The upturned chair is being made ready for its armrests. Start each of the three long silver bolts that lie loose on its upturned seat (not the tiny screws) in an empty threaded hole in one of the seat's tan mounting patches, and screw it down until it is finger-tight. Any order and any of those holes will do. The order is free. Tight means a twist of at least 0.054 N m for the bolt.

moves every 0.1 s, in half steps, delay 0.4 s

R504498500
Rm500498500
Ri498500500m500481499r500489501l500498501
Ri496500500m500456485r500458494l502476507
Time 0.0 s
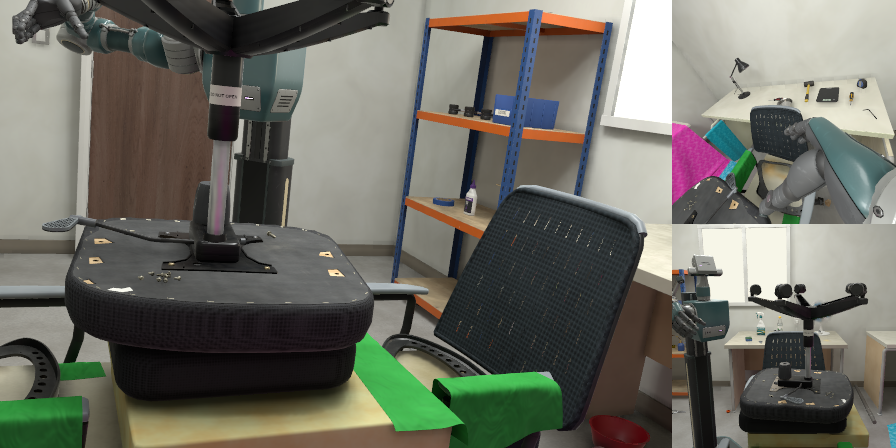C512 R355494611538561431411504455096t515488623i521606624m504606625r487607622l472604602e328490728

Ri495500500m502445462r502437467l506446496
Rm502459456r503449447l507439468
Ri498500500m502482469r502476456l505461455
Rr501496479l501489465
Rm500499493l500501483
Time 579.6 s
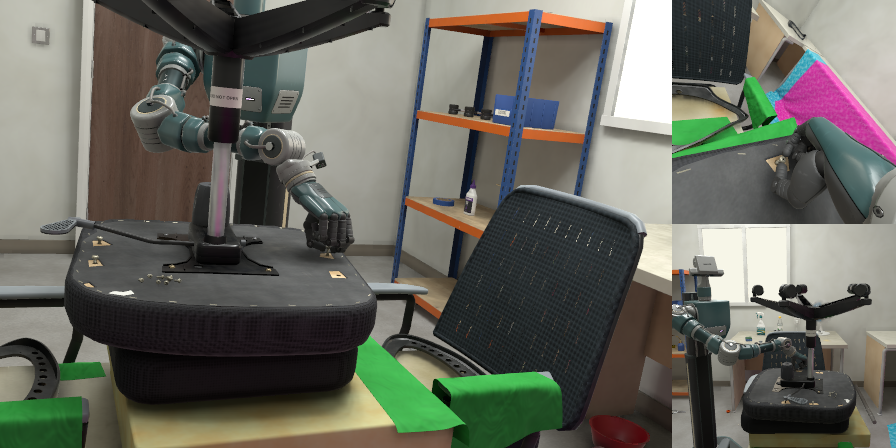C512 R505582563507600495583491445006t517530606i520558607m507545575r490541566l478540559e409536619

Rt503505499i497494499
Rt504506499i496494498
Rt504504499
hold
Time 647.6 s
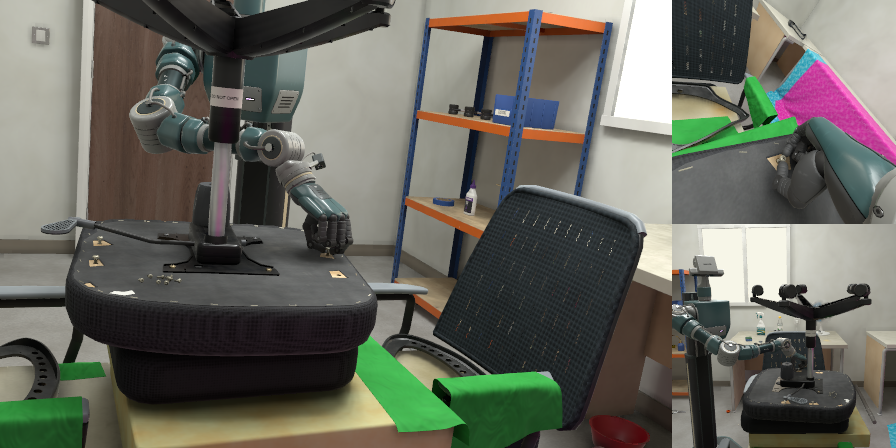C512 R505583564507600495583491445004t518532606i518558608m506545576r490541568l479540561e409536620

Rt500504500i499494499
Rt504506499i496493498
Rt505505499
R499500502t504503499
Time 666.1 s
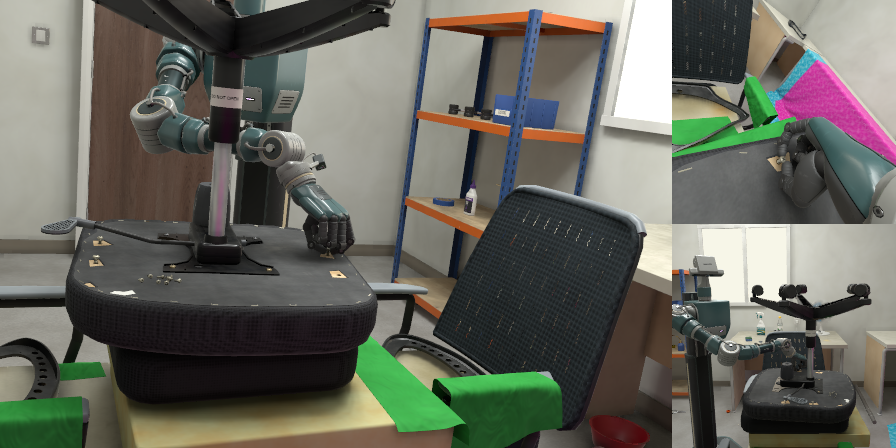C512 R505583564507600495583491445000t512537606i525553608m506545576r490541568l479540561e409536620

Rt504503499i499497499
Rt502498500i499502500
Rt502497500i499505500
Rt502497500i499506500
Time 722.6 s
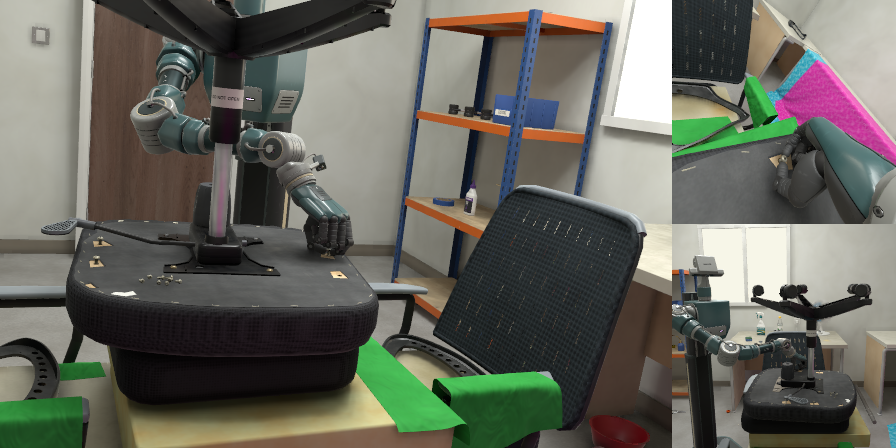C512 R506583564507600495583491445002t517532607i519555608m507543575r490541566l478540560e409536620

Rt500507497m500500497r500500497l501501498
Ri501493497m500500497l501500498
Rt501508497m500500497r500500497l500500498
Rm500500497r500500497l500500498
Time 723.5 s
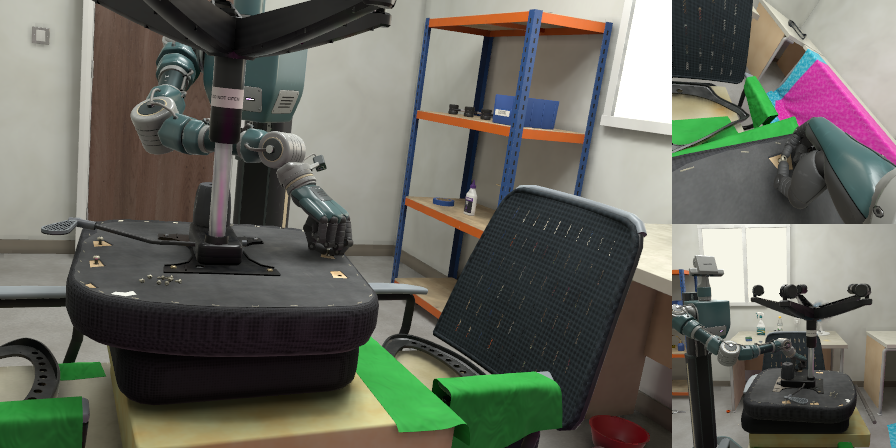C512 R505583564507600495583491445000t517535606i519554608m507544567r490541559l479540554e409537620

hold
hold
hold
hold
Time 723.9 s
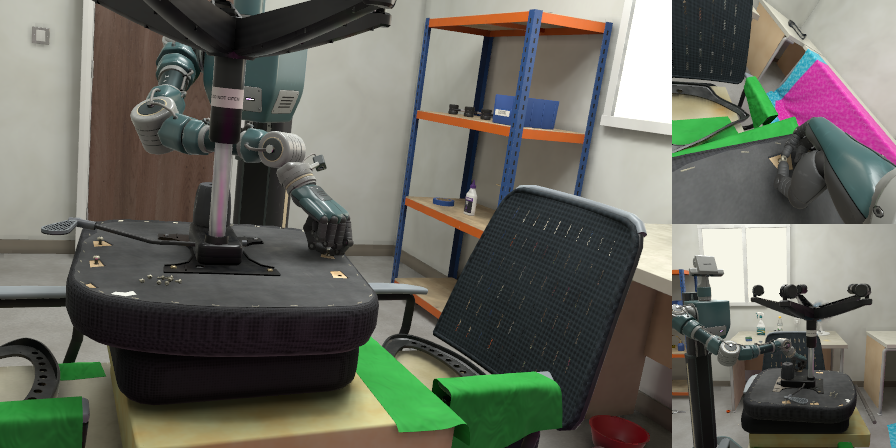C512 R506583564507600495583491445000t517535606i519554608m507544563r490542556l478541551e409537620

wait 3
R500498504t501503499i501497499
Rt500501500i500499500
R500498504t500499500i500501500
Rt500498499i500501499
Rt500497500i500502499
Rt500497500i500502499
Rt500497500i499503500
Rt501500500i499504500m500499503r500499502l500499502
Rt500502500m500500506r500499506l500499504
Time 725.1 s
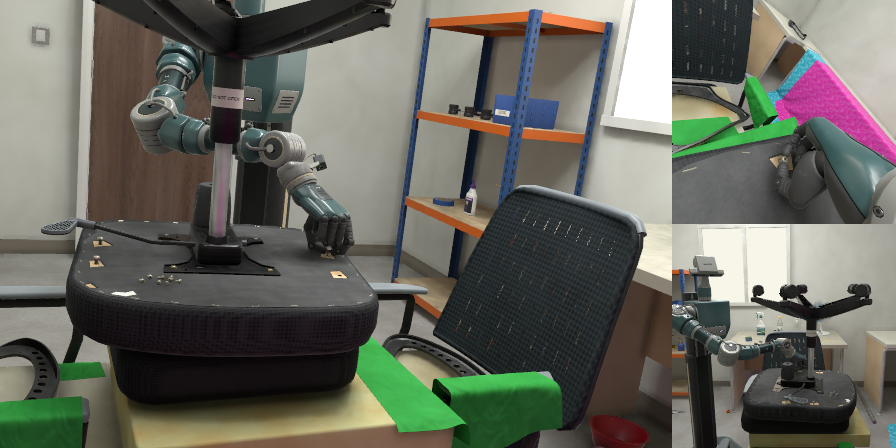C512 R506583564507600495583491445004t517532606i519557608m507545563r490542556l478541551e409537620

Rm500500506r500499505l500499503
Rt500501500i500501500m500500506l501499505
Rm500499505r500500502l501499504
Rm500500502r500500502l501499504
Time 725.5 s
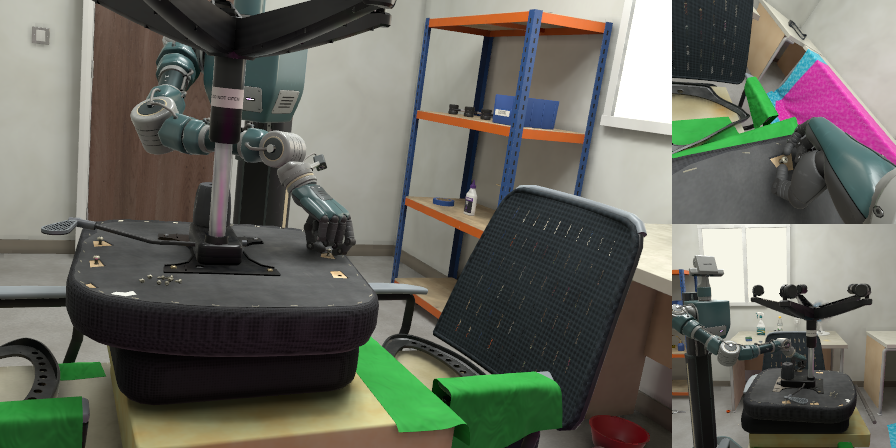C512 R506583564507600495583491445007t517531606i518561608m507544566r490541558l478540553e409537620

Rm499500502r500500502
R497498503m499500502r500500502
Rr500500502
Rm500500501r500500502
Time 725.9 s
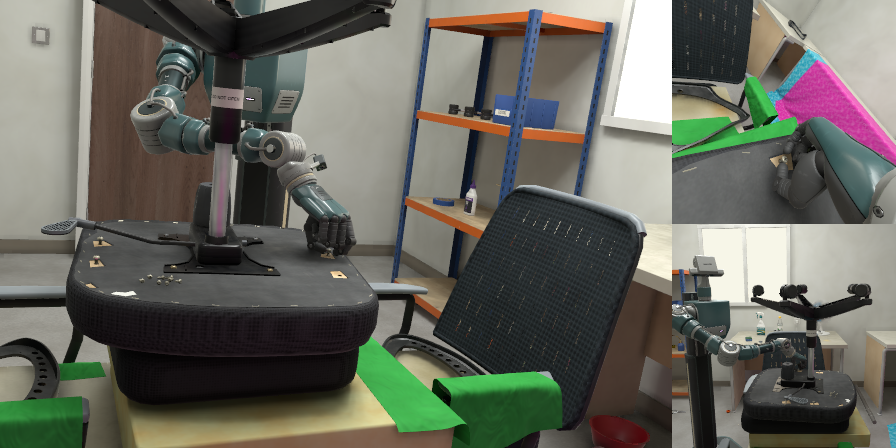C512 R506583564507600495583491445006t517532606i518562608m507544572r490541563l479539559e409537620

hold
Rt500505500i500495500
hold
Ri500495500
Rt500497500i500495500
Rt501499499i501498499
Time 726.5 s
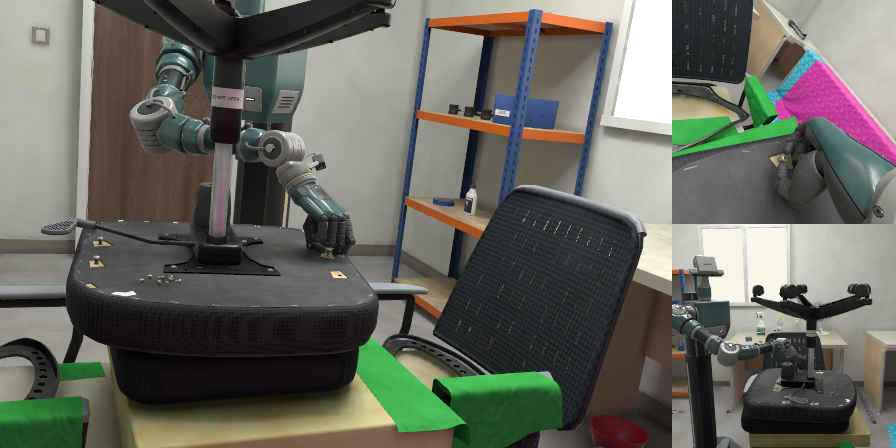C512 R505583564507600495583491445005t517533606i518561608m506543574r490541566l479539559e409537620

Rt501505496i501494496m500500498r500500498l500501498
Rt501510494i502490493m500500497r500500497l501500497
Rt501510494i502489493m500500497l501500497
R501498503t501511495i502489494m500500497r500500497l501500497
Rt501510496i502489494m500500497r500500497
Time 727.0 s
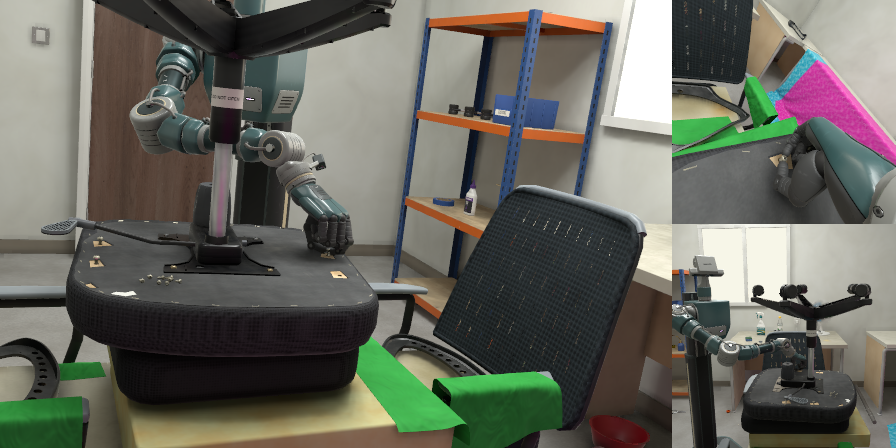C512 R505583564507600495583491445000t518535606i519557608m506543573r490541565l479539559e409537620

Rm500500497l500500498
Rm500500497r500500497l500500498
Rm500500497l500501498
Rt502512494i498490494m500500497r500501497l500501498
hold
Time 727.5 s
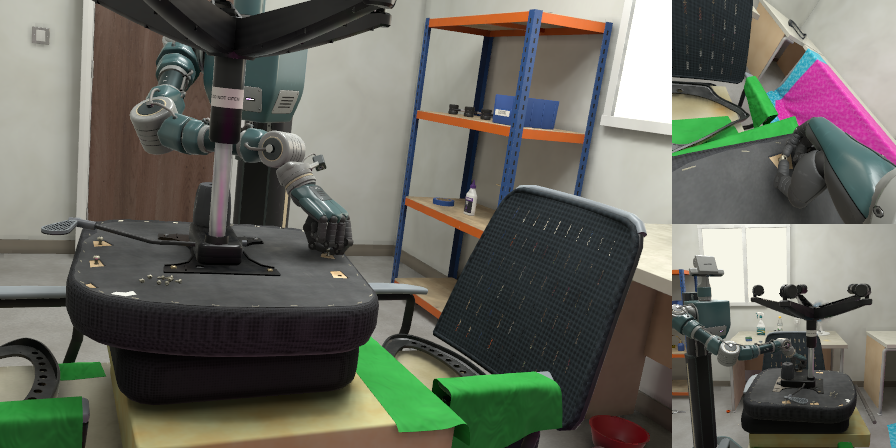C512 R505583564507600495583491444000t517536605i522555607m506543568r490540561l479539555e409537620

Rm500501498l500501498
Rm500501498r500501499
hold
hold
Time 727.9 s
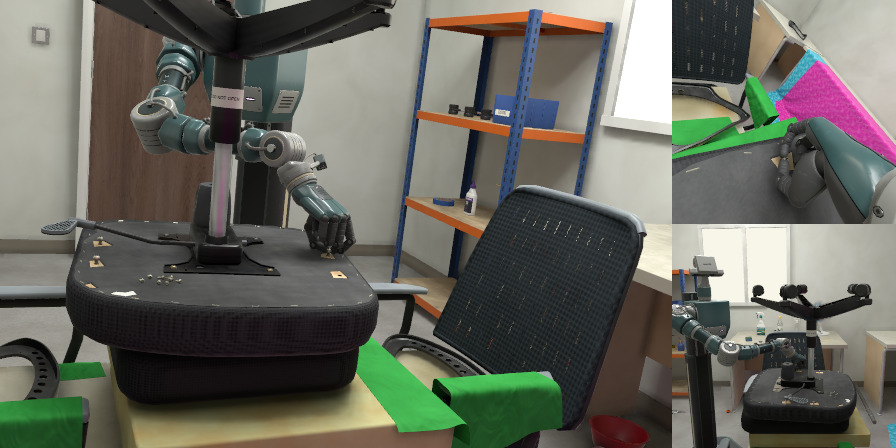C512 R506583565507600495583491445000t517537605i522553607m506543565r490541558l479540553e409537620

Rt503512494m500501499r499501499l500501500
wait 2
Rt507511494
hold
Rt506510495i500491495
Rt506507496r500501500
Rt505506496i500495498
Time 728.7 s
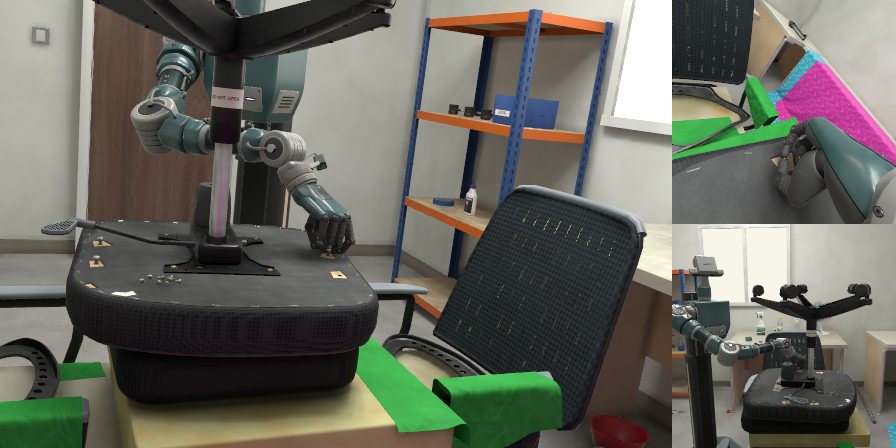C512 R506583565507600495583491445000t519537605i521553607m506545562r490543556l478542551e409537620

Rt502504497i501496498
Rt499502498
hold
hold
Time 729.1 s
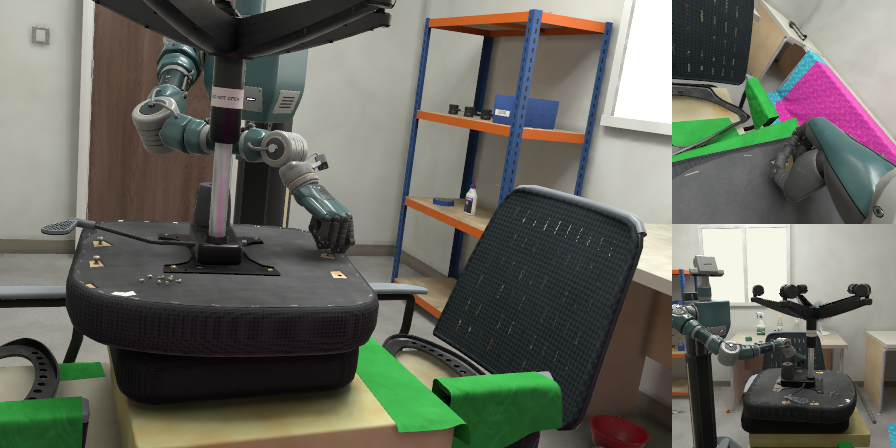C512 R507583564507600495583491445000t529545602i520550606m506545562r490543556l478542551e410537620

R492496499i500496498
R489490500
R489484500
R489480500i501496497
hold
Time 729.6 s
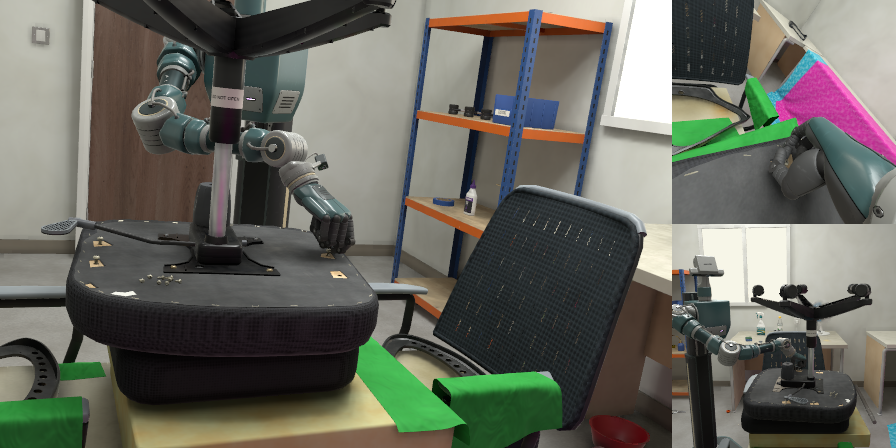C512 R507583565507600495583491445000t529546600i520551607m506545562r490543556l478542551e409536620

R493484497i501496497
Ri501496496
hold
Rt489490507i500502497m500499509r500498507l501498506
